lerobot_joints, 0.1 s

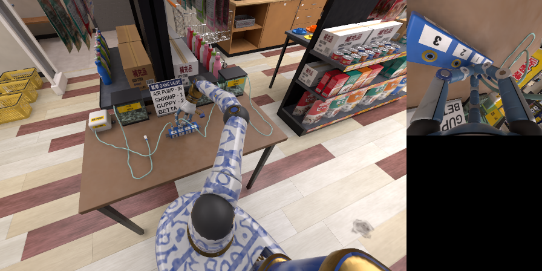R joints 67 82 74 57 140 -87 89, 541 -254 852, 5 57 -82, 23 80 56, 6, tips 0 -8 144, 10 2 144, -13 8 145. Torso joints 498. Camera -6 97 1518, 46 -45 -77, -70 -72 0
{"j1.pos": 66.9, "j2.pos": 81.7, "j3.pos": 74.0, "j4.pos": 57.0, "j5.pos": 140.2, "j6.pos": -87.1, "j7.pos": 88.5, "grip.pos": 4, "thumb_x.pos": 0.0, "thumb_y.pos": -7.8, "thumb_z.pos": 143.9, "index_x.pos": 10.1, "index_y.pos": 2.3, "index_z.pos": 144.3, "middle_x.pos": -12.6, "middle_y.pos": 8.2, "middle_z.pos": 145.5, "t1.pos": 498.1}

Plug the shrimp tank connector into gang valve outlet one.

{"j1.pos": 66.6, "j2.pos": 82.1, "j3.pos": 73.7, "j4.pos": 57.2, "j5.pos": 139.8, "j6.pos": -86.6, "j7.pos": 88.6, "grip.pos": 0, "thumb_x.pos": 0.0, "thumb_y.pos": -0.8, "thumb_z.pos": 138.9, "index_x.pos": -7.9, "index_y.pos": -4.7, "index_z.pos": 134.3, "middle_x.pos": 5.4, "middle_y.pos": -2.9, "middle_z.pos": 134.5, "t1.pos": 497.5}
